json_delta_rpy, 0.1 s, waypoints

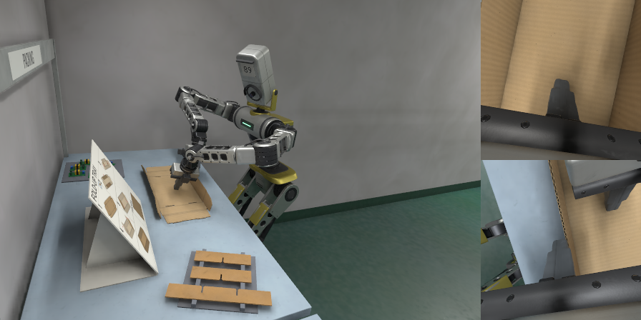R 387 45 58, 13 20 -97, 99 -11 11, 0. L 493 80 18, 18 -45 -87, -96 11 -26, 0. Base. Camera 901 1179 615, -51 -78 -36, -85 52 9

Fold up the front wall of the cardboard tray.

{"right": {"position": {"x": 51.0, "y": -6.3, "z": -23.1}, "rotation": {"roll": -0.6, "pitch": -3.7, "yaw": -0.3}}, "left": {"position": {"x": -4.8, "y": -1.9, "z": -17.9}, "rotation": {"roll": 0.5, "pitch": 2.1, "yaw": -0.3}}, "base": {"forward": -0.6, "left": 0.0, "turn_left": 0.0}}
